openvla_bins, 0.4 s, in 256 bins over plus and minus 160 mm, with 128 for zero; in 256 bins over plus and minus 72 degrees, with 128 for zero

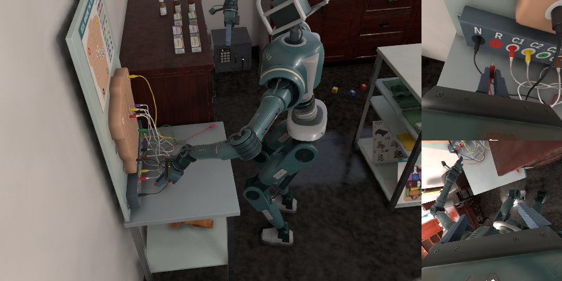R 80 -452 1740, -6 99 11, 6 -11 99, 110. L -218 176 1608, -65 60 47, -9 -67 74, 11. Base. Camera 2028, -4 -73 -68

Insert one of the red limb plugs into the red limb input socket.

128 128 128 128 128 128 255 103 133 129 128 128 128 4 128 128 128
